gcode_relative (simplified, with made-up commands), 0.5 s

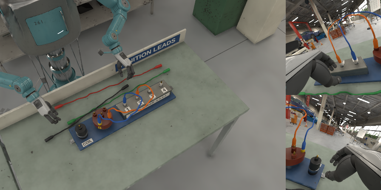R 569 -184 172, 27 37 -89, 96 -15 23, 30, tips 15 24 125, 21 70 126, 4 69 125. L 527 241 162, 33 -20 -92, -88 -43 -22, 30, tips 15 -24 124, 21 -69 125, 4 -69 126. Base. Camera 1339 -185 1390, -45 30 -84, 54 84 2

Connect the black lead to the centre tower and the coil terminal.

T1 G91 G1 X2.0 Y-51.6 Z-21.8 A-18.7 B5.5 C2.9 S29.8
T2 G91 G1 X-14.6 Y14.2 Z-20.4 A14.4 B9.9 C-5.1 S30.0
